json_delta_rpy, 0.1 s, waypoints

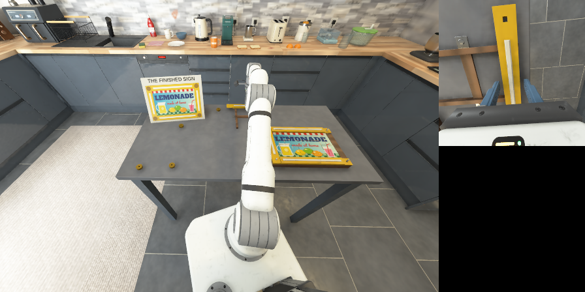R 728 -303 26, 0 0 -100, 95 -32 0, 52. Base. Head -18 50. Camera -3 127 595, 61 -20 -77, -31 -95 0

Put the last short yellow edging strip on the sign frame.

{"arm": {"position": {"x": 0.1, "y": -0.2, "z": 0.2}, "rotation": {"roll": 0.0, "pitch": 0.0, "yaw": -0.8}, "grip": 0.11}, "head": {"pan": 0.9, "tilt": 0.0}}
